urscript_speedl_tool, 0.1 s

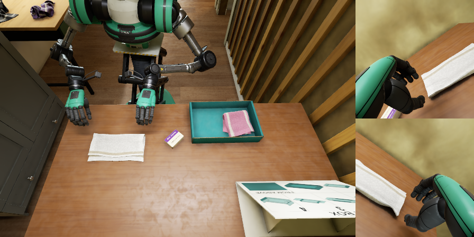R -407 680 436, 14 89 -43, 10 -45 -89, 38, tips 15 20 125, 21 73 125, 4 73 125, -13 74 121, -27 76 110. L -162 677 438, -13 89 -43, 7 44 90, 38, tips 15 -21 124, 21 -73 125, 4 -73 125, -13 -73 121, -28 -76 110. Base. Camera 774, 0 84 55, 100 0 0

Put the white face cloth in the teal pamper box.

speedl(in_tool([-0.015, -0.007, -0.015, 0.04, 0.02, 0.01]), a=5) # right
rq_move(154) # right
set_thumb([0.000, 0.000, 0.000]) # right
set_index([0.000, 0.000, 0.000]) # right
set_middle([0.000, 0.000, 0.000]) # right
set_ring([0.000, 0.000, 0.000]) # right
set_little([0.000, 0.000, 0.000]) # right
speedl(in_tool([0.020, -0.017, 0.011, -0.11, 0.10, 0.23]), a=5) # left
rq_move(151) # left
set_thumb([-0.001, 0.012, 0.000]) # left
set_index([0.000, -0.011, 0.001]) # left
set_middle([0.000, -0.010, 0.000]) # left
set_ring([0.000, -0.014, 0.000]) # left
set_little([0.000, 0.000, 0.000]) # left
set_base([0.000, 0.000, 0.00])
